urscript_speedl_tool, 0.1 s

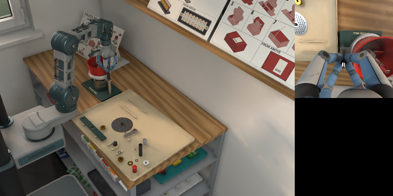R -220 1056 1584, 0 100 0, 6 0 100, 14, tips 0 -17 158, 16 0 157, 0 17 157, -17 0 157. Base. Camera 1263, 0 63 78, 100 -1 0

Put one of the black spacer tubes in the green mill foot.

speedl(in_tool([0.000, 0.000, 0.000, 0.00, 0.00, 0.00]), a=5)
rq_move(222)
set_thumb([0.000, -0.014, 0.004])
set_index([0.016, 0.000, 0.004])
set_middle([0.000, 0.017, 0.004])
set_ring([-0.016, 0.000, 0.003])
set_base([0.000, 0.000, 0.00])
